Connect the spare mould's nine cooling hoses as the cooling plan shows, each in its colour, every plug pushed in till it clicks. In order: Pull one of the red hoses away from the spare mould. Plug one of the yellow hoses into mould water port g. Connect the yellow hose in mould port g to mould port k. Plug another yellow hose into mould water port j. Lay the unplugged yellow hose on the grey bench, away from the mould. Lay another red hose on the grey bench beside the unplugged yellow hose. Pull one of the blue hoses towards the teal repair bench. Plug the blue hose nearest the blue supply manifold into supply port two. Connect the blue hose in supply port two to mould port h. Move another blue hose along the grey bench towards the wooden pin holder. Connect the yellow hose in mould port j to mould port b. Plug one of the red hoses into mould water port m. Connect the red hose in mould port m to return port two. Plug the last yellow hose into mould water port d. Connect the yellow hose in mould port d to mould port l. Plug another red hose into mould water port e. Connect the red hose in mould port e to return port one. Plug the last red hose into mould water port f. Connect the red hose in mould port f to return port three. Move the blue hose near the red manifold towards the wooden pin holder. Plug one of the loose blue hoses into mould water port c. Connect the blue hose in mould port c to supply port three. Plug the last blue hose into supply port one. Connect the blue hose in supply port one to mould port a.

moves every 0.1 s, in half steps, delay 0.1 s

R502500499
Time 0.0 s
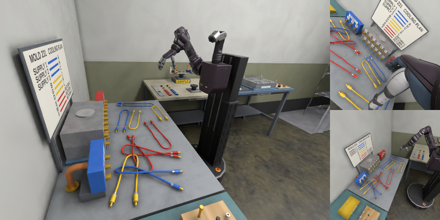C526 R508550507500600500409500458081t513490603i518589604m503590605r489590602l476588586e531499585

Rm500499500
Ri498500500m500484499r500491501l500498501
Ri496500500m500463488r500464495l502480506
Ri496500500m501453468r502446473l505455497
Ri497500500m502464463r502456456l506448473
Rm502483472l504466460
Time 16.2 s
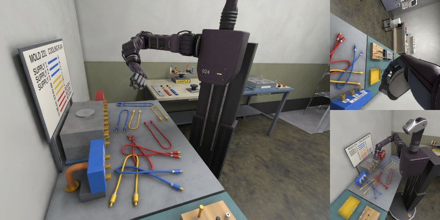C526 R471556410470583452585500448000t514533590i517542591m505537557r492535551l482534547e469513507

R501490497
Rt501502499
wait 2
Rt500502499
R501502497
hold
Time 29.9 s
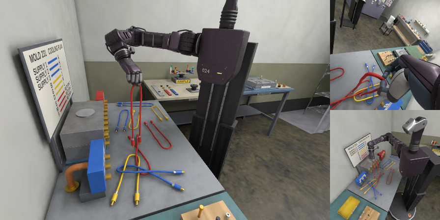C526 R471553410503600502575499434002t514526591i516543592m506538552r491536547l482535543e458508488

hold
hold
hold
hold
hold
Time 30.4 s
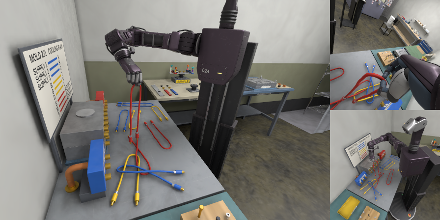C526 R471553410503600502575499434002t514526591i516543592m506538552r491536547l482535543e458508488

hold
hold
hold
hold
hold
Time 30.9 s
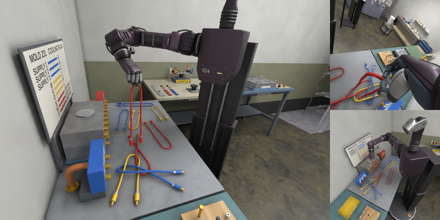C526 R471553410503600502575499434002t514526591i516543592m506538552r491536547l482535543e458508488

hold
hold
hold
hold
hold
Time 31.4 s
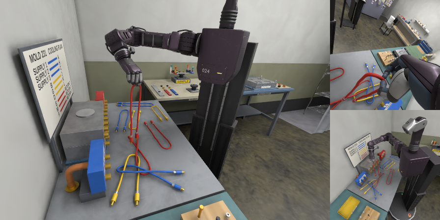C526 R471553410503600502575499434002t514526591i516543592m506538552r491536547l482535543e458508488

hold
hold
hold
hold
hold
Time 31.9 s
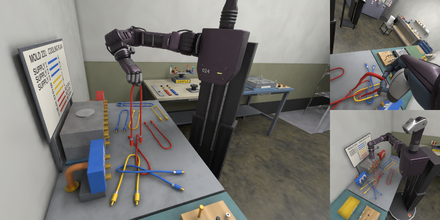C526 R471553410503600502575499434002t514526591i516543592m506538552r491536547l482535543e458508488

hold
hold
hold
hold
hold
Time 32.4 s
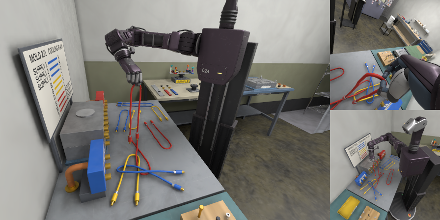C526 R471553410503600502575499434002t514526591i516543592m506538552r491536547l482535543e458508488

hold
hold
hold
hold
hold
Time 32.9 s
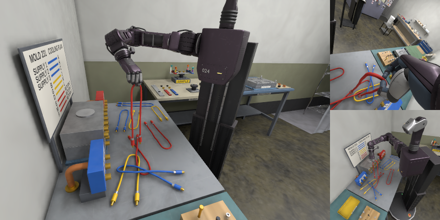C526 R471553410503600502575499434002t514526591i516543592m506538552r491536547l482535543e458508488

hold
hold
hold
hold
hold
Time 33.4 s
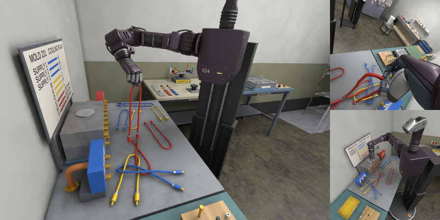C526 R471553410503600502575499434002t514526591i516543592m506538552r491536547l482535543e458508488

hold
hold
hold
hold
hold
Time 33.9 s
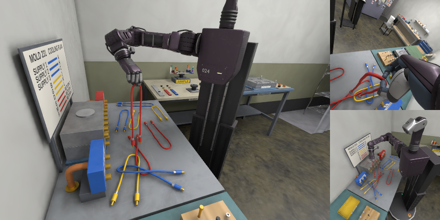C526 R471553410503600502575499434002t514526591i516543592m506538552r491536547l482535543e458508488

hold
hold
hold
hold
hold
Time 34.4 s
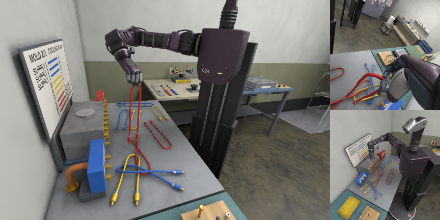C526 R471553410503600502575499434002t514526591i516543592m506538552r491536547l482535543e458508488

hold
R506498500503500501500
R509498501506502504500
R511500500513506505500
R514500498518510508500
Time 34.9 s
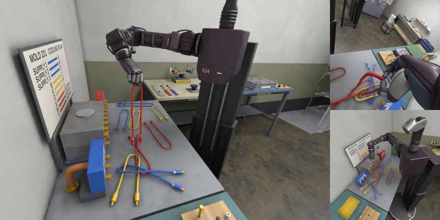C526 R472553410501600505574503433002t514526591i516543592m506538552r491536547l482535543e458507487

R519500499525512509500
R525502498531514511500e490480465
R534504503538520512500e489472459
R542504508544526512500
R553504513550532512500
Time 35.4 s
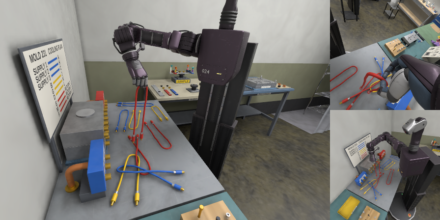C526 R478553412495594533562529427002t514526591i516543592m506538552r491536547l482535543e455503479

R562508520555536512500e495450431
R572510526557542511500e500444428
R577510533558548508500e503460429
R582514540557550507500e502480436
R583518543552548504500e502494447
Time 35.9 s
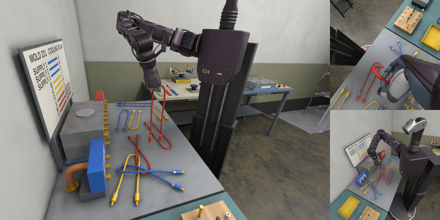C526 R496555420509566575531570436002t514526591i516543592m506538552r491536547l482535543e454492460

R580524542545546503500t502511495e501506456
R577530539538542502500e499522461
R572534528529534501500e498530460
R569538515520526500500e499532455
R562540498509518501500e500544454
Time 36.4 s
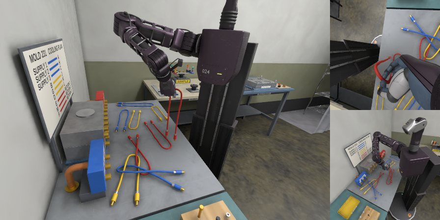C526 R517562430537537585510590457002t514526591i516543592m506538552r491536547l482535543e455495447

R558544482501512502500e506546446
R553548465490502502500
R549552451482496503500
R545556436474492504500
R542558424469488504500
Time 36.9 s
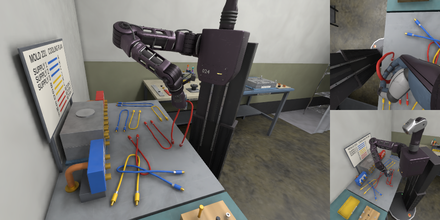C526 R531575422539542582506588452002t514526591i516543592m506538552r491536547l482535543e458505429

R541560416465486504500
R543562411461488505500
R545564410458490504500
R544568412460492504500e545540447
R543576415462496503500
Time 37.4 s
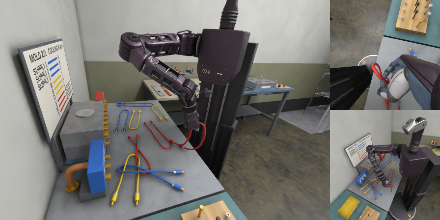C526 R542592399529567568510569428002t514526591i516543592m506538552r491536547l482535543e469514410

R538578419463498500500
R535584423465498499500e530600498
R532586430467500499500e526618520
R528588436469500498500e530614526
R524586442471500499500
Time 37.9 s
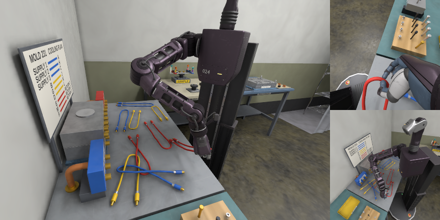C526 R552614378529583547512545412002t514526591i516543593m506538552r491536547l482535543e479535404

R520578450474502500500
R519572457476502499500
R512562467480500500500
R508554473485500500500
R506542478487500499500
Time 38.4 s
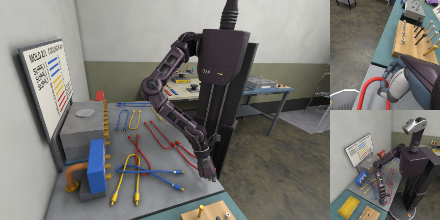C526 R557633367531590530513527405002t514526591i516543593m506538552r491536547l482535543e489554408

R505532485489500500500
R502522490492500501500
R502514495
R501508497
hold
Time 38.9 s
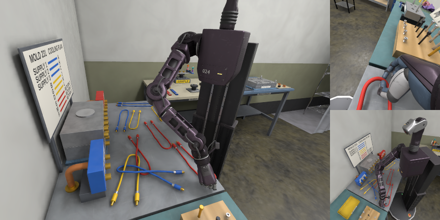C526 R558640364531592524513521403002t514526591i516543593m506538552r491536547l482535543e494560410

R502500499
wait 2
Rt501507496i501494494m500500502r500500501l500500501
Rt500500499i499506498m500498506r500499503l500499502
R503500501t500494501i498515499m500500507r500498507l501498506
Rt500492502i498515500m500500505r500499505l500499504
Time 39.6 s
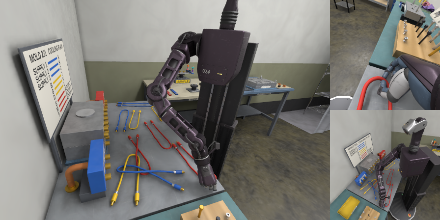C526 R558640363531592524513521403002t514527590i516545592m506537555r492535548l482534544e495560410

Rt500494501m500501503
R502496499m500500503r500500502l500500501
R498488496t500500499i500501500r500499502l501499502e492488492
R493476494r500500502e485480491
R480458489i500499500e474466489
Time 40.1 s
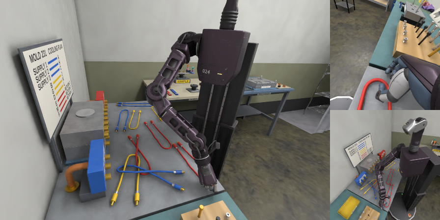C526 R558639363531592524513521403016t514520591i514559592m506537561r492534554l482533549e494559409

R467444483r500500501e463454489
R450434480l500501500e452440490
R438428476e447430492
R434426476e448424494
R434426476e453420496
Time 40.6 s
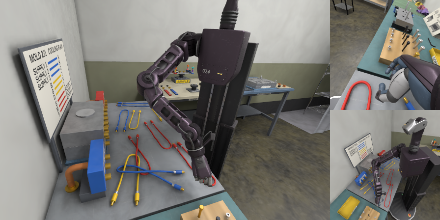C526 R547624359531592524513521403016t514520590i514559592m506537562r492534555l482533550e484546407

R434426476e459418500
R435428475e466420501
R447440481e475432502
R462454486e481450506
R479474491
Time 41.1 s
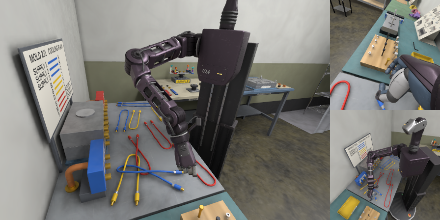C526 R530606353531592524513521403016t514520590i514559592m506537562r492534555l482533550e473526407

hold
hold
hold
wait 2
R503500503
hold
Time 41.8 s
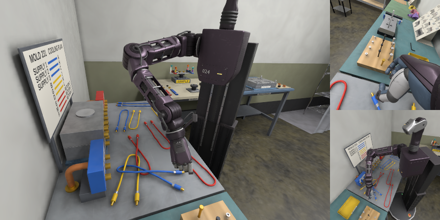C526 R527603351531592524513521403016t514520590i514559592m506537562r492534555l482533550e472523407

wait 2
Rt500500501i500501501m500499501
Rt501495507i500507508m499500510
Rt500484513i501519513m498509528
Rt501474512i504526511m499534540
Rt500475506i506521504m500550532
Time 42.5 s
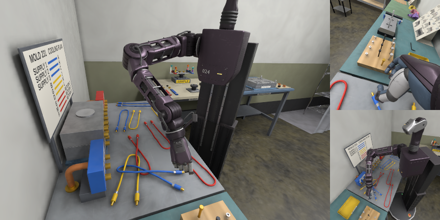C526 R527603352531592524513521403025t515515597i514567600m505537573r492534555l482533550e472523408

Rt498484500m501540515
Ri503503499m502525502
hold
hold
Rm500502500
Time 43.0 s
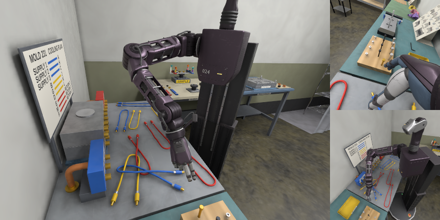C526 R527603352531592524513521403081t513490603i520586605m505588605r492534555l482533550e472523408

R502500499i500503499
R495500498496500500500
R482502499490498502500
R465504499484498502500
R451504501477496503500
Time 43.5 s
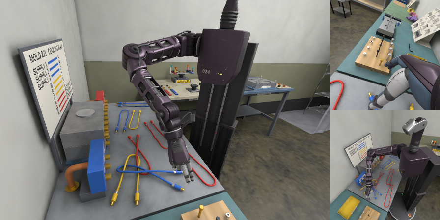C526 R524603351530593520514516402081t512490603i520588605m505590605r492534555l482533550e471524409

R435504505472494505500
R421506513468494507500
R410508524463492511500
R403506538461488516500e459516595
R398506558461482521500
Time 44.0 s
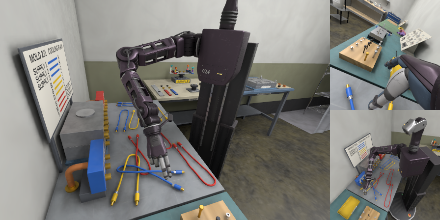C526 R503605354523597494520489403081t512490603i520588605m505590605r492534555l482533550e462528425

R400506578462478524500
R403508601467474529500
R411508624471470534500e487494635
R421510648479464537500e497486640
R434512668488460538500e509478637
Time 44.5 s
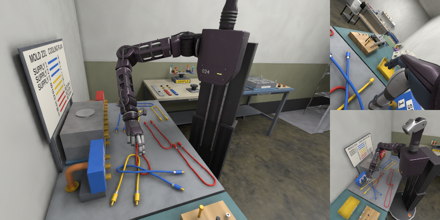C526 R476607379503594467548470417081t512490603i520588605m505590605r492534555l482533550e454529458

R447512685496456538500e522466636
R458512702505452539500e533456631
R470508710515450537500e541448619
R481502714524450531500e549442607
R487494718531452528500e556440598
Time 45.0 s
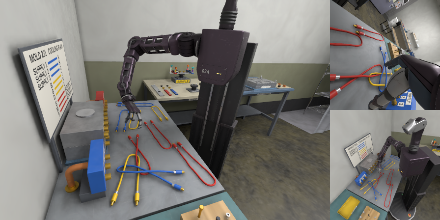C526 R464609431485593466584494446081t512490603i520588605m505590605r492534555l482533550e461519493

R495486717538454523500e561436583
R498474704541458520500e557434563
R501464690543462515500e556436552
R503458670543468510500e551444539
R505456643539474505500e545450529
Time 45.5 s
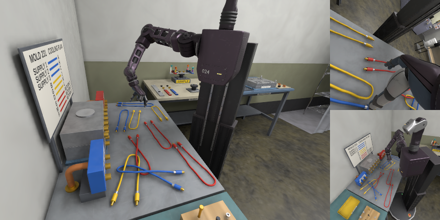C526 R463603487476597490596522486081t512490603i520588605m505590605r492534555l482533550e477502514

R507456621535480505500e536460520
R506462593528484504500e530468514
R504472561520490502500e522482510
R502482532513494501500
R501494508
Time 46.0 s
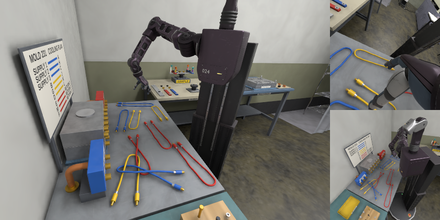C526 R464593514473596511596526507081t512490603i520588605m505590605r492534555l482533550e488492520

hold
hold
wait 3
R500498496
R500498494
R500498494
